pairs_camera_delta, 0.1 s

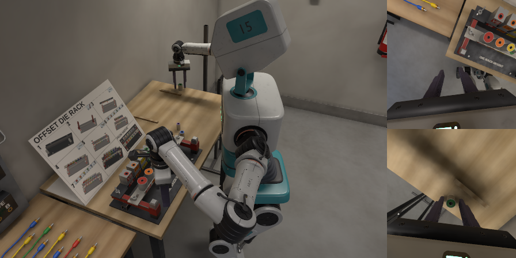R -85 -272 1876, 1 78 63, -99 8 -8, 48. L -93 228 1005, 1 77 64, -13 -63 77, 47. Base. Camera 1004, -1 -77 -63

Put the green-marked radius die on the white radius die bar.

R: position x=+0 y=+2 z=+1 rotation rx=+0.0 ry=+0.0 rz=+0.1 grip=-40 | L: position x=+0 y=+0 z=+0 | base forward=+0 left=+0 turn_left=+0.0
